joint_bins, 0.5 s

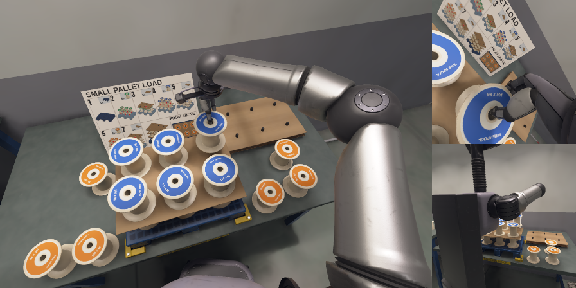R joints 107 14 72 79 -85 -68 44, 537 58 299, -29 -15 -94, 89 32 -33, 18, tips 13 14 105, 17 46 104, 3 43 105, -11 41 103. Torso joints 836. Base. Camera 124 5 757, 57 4 -82, 7 -100 0

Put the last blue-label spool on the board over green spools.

126 124 125 126 127 132 130 9 127 128 128 128 129 128 128 128 128 128 127 127 128 128 128 128
